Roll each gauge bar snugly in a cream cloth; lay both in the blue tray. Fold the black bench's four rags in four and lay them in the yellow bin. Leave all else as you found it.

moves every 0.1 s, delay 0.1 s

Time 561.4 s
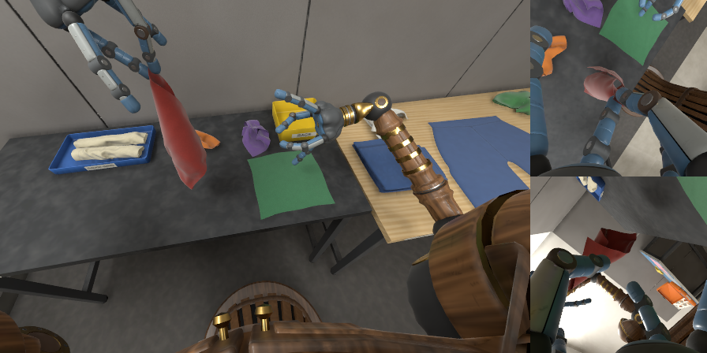C554 R514611368405526484517500401040t500470679i646500657m500530679r354500657e631636299 L441552356541591507591459499000t500508681i615500677m498491683r384500677e346546295 E490554

L500500499507515501500e499493496
L500499498507515501500
L501499498507515501500
L501499499507515501500e503505506
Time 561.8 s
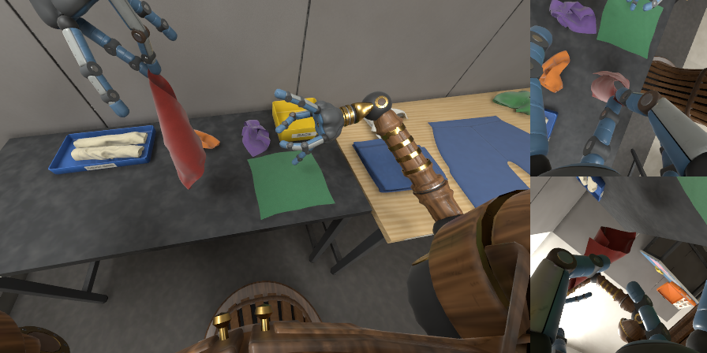C554 R514611368405526484517500401040t500470679i646500657m500530679r354500657e631636299 L441552356542591506588461474000t500508681i615500677m498491683r384500677e346545295 E490554

L501499499507515501500e500498500
L500499498508515501500e499493496
L500499498508515502500
L500499498507515501500
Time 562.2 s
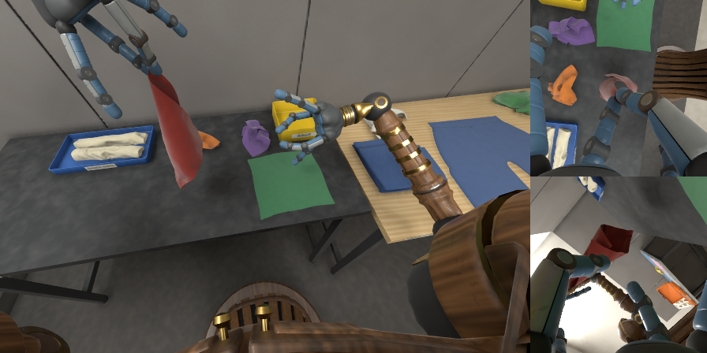C554 R514611368405526484517500401040t500470679i646500657m500530679r354500657e631636299 L442552356541591507578468447000t500508681i615500677m498492683r384500677e346545295 E490554

L501500499506516501500e503507507
L500500500507515501500e501498501
L500499499507515501500e499492496
L500499497507515501500
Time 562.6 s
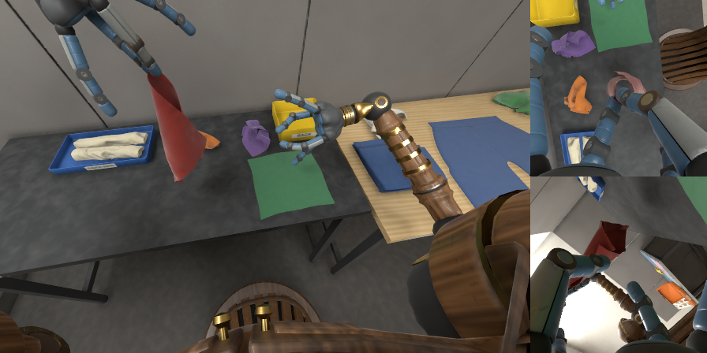C554 R514611368405526484517500401040t500470679i646500657m500530679r354500657e631636298 L442552356542591507566475429000t500508681i615500677m498492683r384500677e346546296 E490554

L501499498506513501500
L501500499505510501500
L500500500503507501500
L500499499502505501500
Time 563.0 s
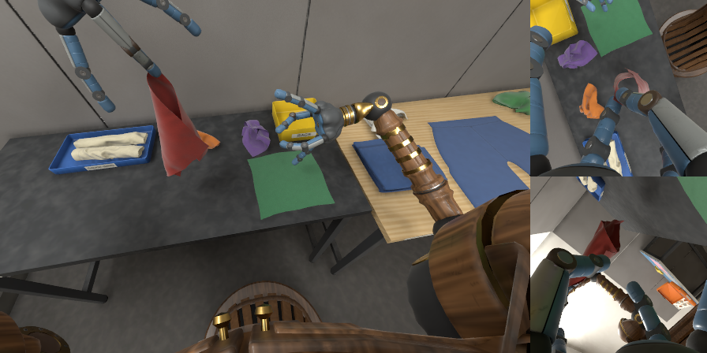C554 R514611368405526484517500401040t500470679i646500657m500530679r354500657e631636299 L442552356542591507550483415000t500508680i615500677m498492683r384500677e347547297 E490554

hold
L500499498501501500500
hold
hold
